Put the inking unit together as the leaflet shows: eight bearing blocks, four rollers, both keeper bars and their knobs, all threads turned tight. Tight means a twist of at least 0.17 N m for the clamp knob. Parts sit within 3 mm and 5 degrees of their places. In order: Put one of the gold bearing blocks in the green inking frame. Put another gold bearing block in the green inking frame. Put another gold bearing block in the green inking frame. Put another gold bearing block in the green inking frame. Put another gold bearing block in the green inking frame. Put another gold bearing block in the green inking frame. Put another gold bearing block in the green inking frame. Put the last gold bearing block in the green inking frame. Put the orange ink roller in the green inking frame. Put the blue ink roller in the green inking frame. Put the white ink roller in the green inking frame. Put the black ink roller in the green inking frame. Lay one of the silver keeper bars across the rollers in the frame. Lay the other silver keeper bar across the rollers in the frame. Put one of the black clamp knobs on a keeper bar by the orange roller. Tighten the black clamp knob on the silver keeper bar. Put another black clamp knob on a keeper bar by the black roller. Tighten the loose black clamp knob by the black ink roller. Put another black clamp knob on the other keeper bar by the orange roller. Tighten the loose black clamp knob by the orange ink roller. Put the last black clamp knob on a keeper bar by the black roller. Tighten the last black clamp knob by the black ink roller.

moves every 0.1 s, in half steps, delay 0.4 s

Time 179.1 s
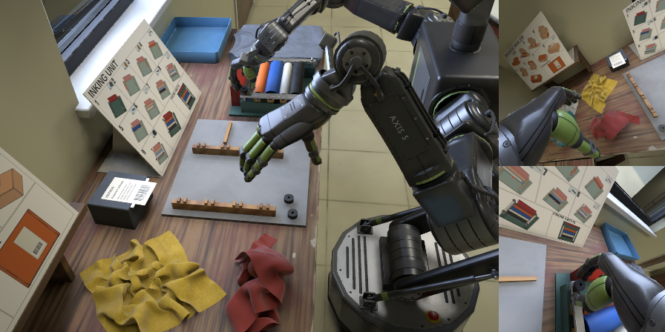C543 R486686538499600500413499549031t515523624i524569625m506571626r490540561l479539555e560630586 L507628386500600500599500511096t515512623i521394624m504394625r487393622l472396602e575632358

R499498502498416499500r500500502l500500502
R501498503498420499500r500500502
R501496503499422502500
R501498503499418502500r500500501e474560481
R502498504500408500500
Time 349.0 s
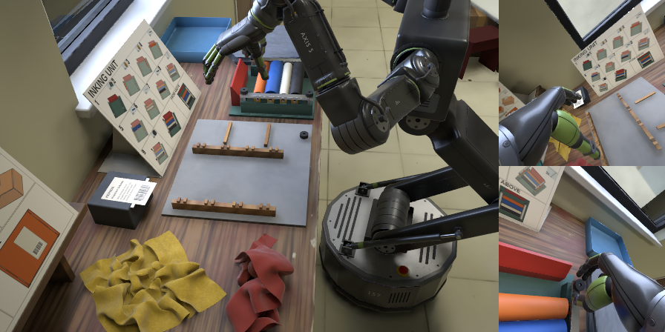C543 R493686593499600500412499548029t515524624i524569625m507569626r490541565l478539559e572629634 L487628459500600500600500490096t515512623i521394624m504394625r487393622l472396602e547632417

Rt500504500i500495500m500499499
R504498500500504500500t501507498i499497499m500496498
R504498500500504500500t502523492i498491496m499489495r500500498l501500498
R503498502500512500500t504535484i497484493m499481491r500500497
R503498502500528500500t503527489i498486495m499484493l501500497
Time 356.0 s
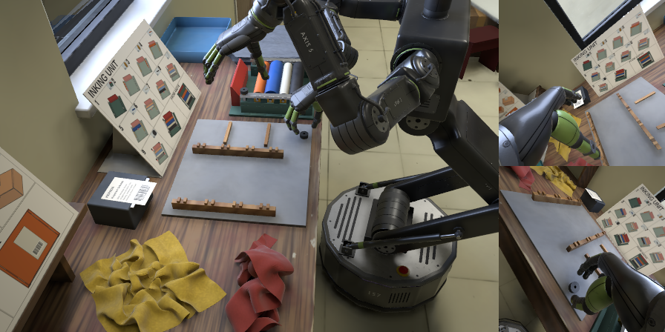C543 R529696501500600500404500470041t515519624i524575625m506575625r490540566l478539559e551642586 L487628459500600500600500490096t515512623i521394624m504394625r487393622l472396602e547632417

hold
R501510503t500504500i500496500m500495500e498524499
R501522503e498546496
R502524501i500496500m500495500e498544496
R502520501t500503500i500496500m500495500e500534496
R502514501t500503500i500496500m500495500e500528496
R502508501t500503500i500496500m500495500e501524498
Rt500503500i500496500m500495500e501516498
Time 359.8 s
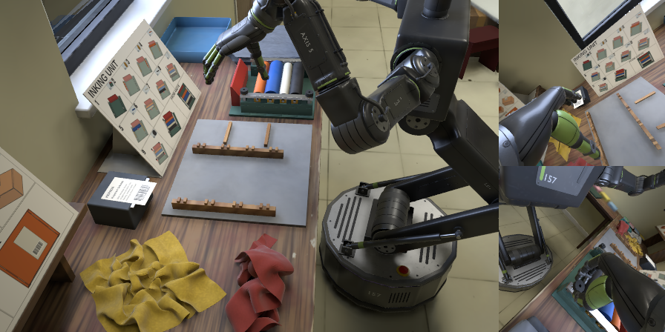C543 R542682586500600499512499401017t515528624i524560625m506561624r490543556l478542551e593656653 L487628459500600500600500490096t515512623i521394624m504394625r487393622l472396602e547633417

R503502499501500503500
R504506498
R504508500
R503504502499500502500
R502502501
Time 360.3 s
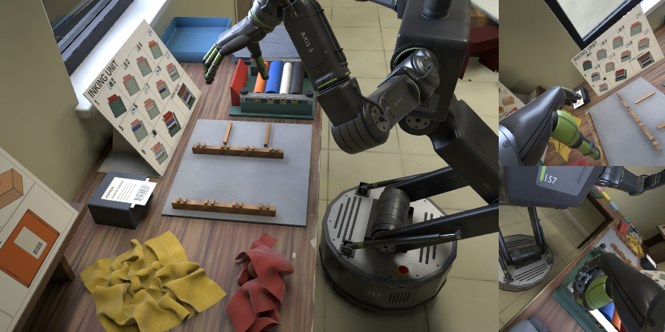C543 R543682586500600500512500401017t515528624i524560625m506561625r490543556l478542551e592656653 L487628459500600500600500490096t515512623i521394624m504394625r487393622l472396602e547633417

hold
R503500499
R504500500
R504502500
R502502501
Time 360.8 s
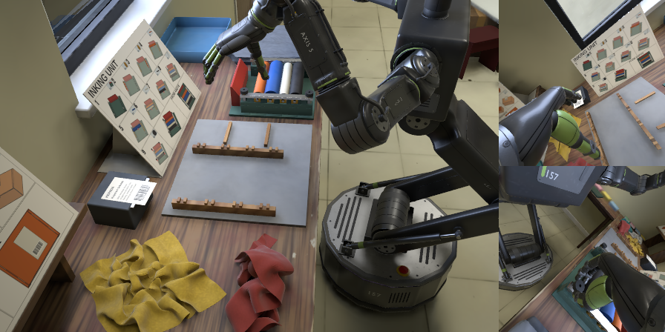C543 R543684585499600500512500401017t515528624i524560625m506561625r490543556l478542551e593657653 L487628459500600500600500490096t515512623i521394624m504394625r487393622l472396602e547633417

R501502503
hold
hold
hold
R503502502500504500500t501510497i499494498m500495498
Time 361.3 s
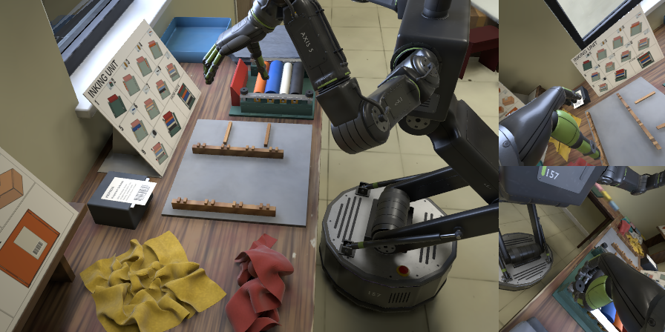C543 R543684585499600500512500401017t515528624i524560625m506561625r490543556l478542551e593658653 L487628459500600500600500490096t515512623i521394624m504394625r487393622l472396602e547633417

R502506504500512500500
R502506504500532500500t501512497i499492498m500493498
R501502503500556500500t501513497m500493498
R501500503500580500500t501514496i499491497e557486526
R502502504499596502500t502517495i498491497m500491496
R502502504497600501500
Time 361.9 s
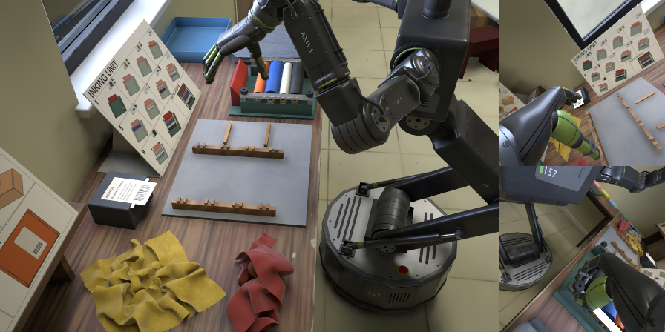C543 R543685585499600500505500400017t515528624i524560625m506561625r490543556l478542551e596658654 L487628459500600500600500490096t515512623i521394624m504394625r487393622l472396602e547633417

R502502504497596501500
R502502501498594499500t503516496
R503500502498596499500
R503502502498598499500
R503502502500600500500
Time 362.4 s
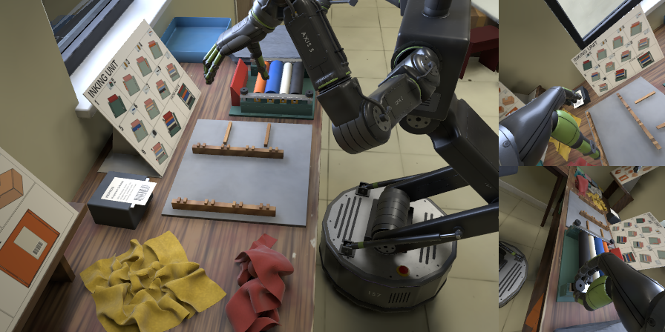C543 R543685585499600500433499426016t513529624i524560625m506561625r490543556l478542551e608654659 L487628459500600500600500490096t515512623i521394624m504394625r487393622l472396602e547632417

R502502501500604500500
R503502499498608499500e389480440
R503500499498610499500e395442430
R503500499499610497500t505516495e411406426
R503500499501610498500e429394422
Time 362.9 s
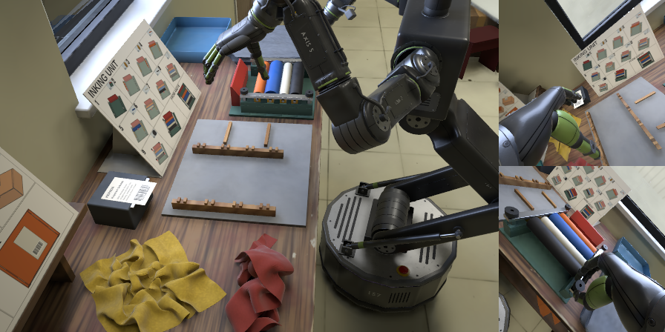C543 R543685585499600499400499505016t514529624i524560625m506561625r490543556l478542551e593652654 L487628459500600500600500490096t515512623i521394624m504394625r487393622l472396602e547632417

R503500499501612498500e446404422
R503500499501602498500e463422432
R503500499501562498500e481452457
hold
hold
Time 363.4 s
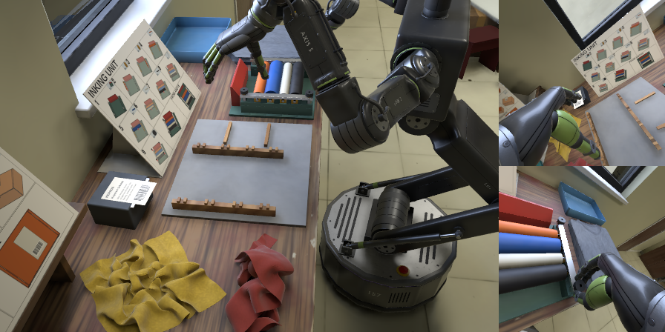C543 R542685586498600499452500587016t514529624i524560625m506561625r490543556l478542551e573631635 L487628459500600500600500490096t515512623i521394624m504394625r487393622l472396602e547633417

R501500498
Rt502511497i499493497m500493497
R501500498500496500500t501503499i500498499m500498499e501492498
R501500498499484502500t500499500i500501500m500501500e510476499
R501500498499452502500t500497500i500504500m500503500e529448505
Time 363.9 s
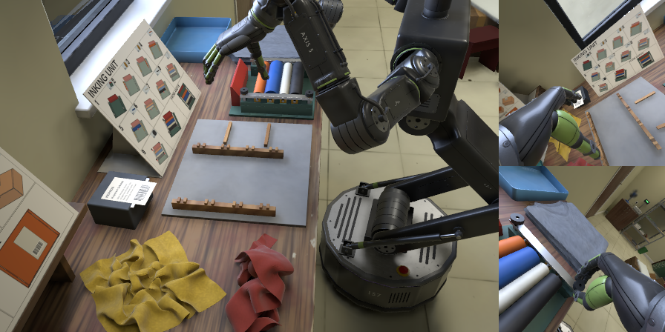C543 R543685586499600500487500599016t515529624i524560625m506561625r490543556l478542551e570624630 L487628459500600500600500490096t515512623i521394624m504394625r487393622l472396602e547633417

R501500498500420500500t500495500i500506500m500506500e550434517
R503500499500400500500t500493500i500510500m500508500r500499502l500500503e566460543
R504498500500392500500t500497500i499507500m500508500r500498506l501498505
R505498503502390501500m500503500r500498504l500499503
R502498504502392501500i499500500r500498506l501498505
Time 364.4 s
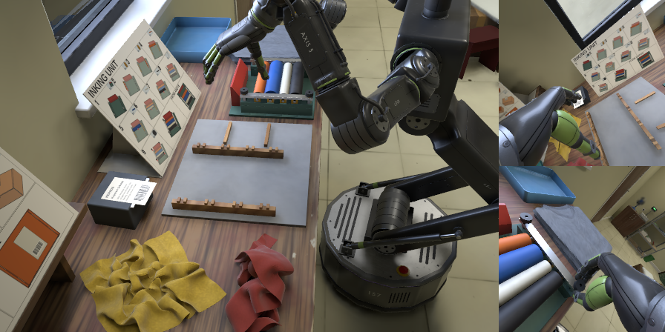C543 R542686585498600499464500593021t515527624i524563625m506564625r490543556l478542551e576615632 L487628459500600500600500490096t515512623i521394624m504394625r487393622l472396602e547632417

R503498502502396501500r500499505
R502498501499402502500
R502498501499410502500l500500502
R501498503500418500500r500500501
R501498503500424500500r500500501e535518516
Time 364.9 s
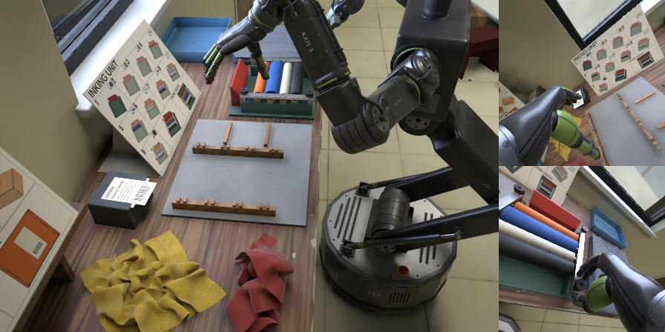C543 R543686585500600500405500530033t515523624i524571625m506571625r490541561l478540555e594619648 L487628459500600500600500490096t515512623i521394624m504394625r487393622l472396602e547633417

R501498503497426501500
R500498504499424502500
R500498504500422500500e483552506
R499498502500416500500e461572500
R501500503500408500500e447568492
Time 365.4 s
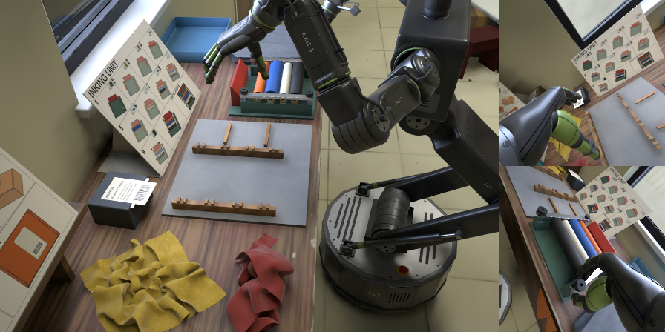C543 R543686585499600501416500445032t515523624i523570625m506570625r490540566l478539559e611630658 L487628459500600500600500490096t515512623i521394624m504394625r487393622l472396602e547633417

R502500501502400501500
R502500501502392501500
R502498501502390501500
R500498500502390501500e412502449
R500498500502422501500
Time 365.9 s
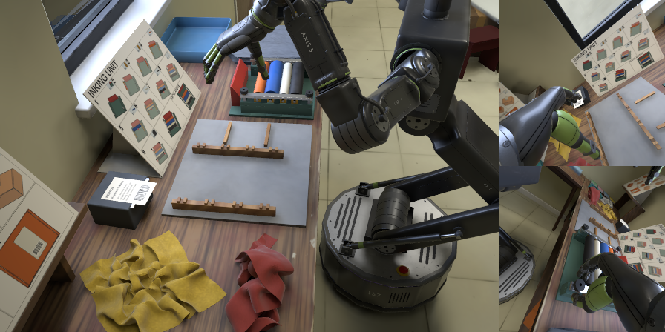C543 R543686586499600500479500402032t515523624i523570625m506570625r490540566l478539559e600644657 L487627459500600500600500490096t515512623i521394624m504394625r487393622l472396602e547633417

R502498501502466501500
hold
hold
R501500503500500500500
hold
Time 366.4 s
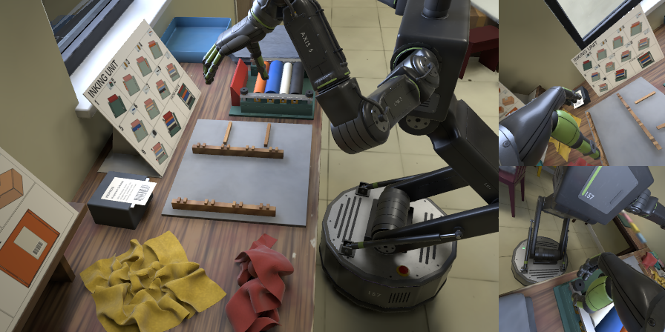C543 R542685585498600499559500420032t515523624i523570625m506570625r490540566l478539559e584645648 L487628459500600500600500490096t515512623i521394624m504394625r487393622l472396602e547633417

Rt500504500i500495500m500496500
R503500502500502500500
R503500502500504500500i500495500m500496500
R503500502500508500500t500503500i500495500m500496500
R503498499500518500500t500503500i500495500m500496500
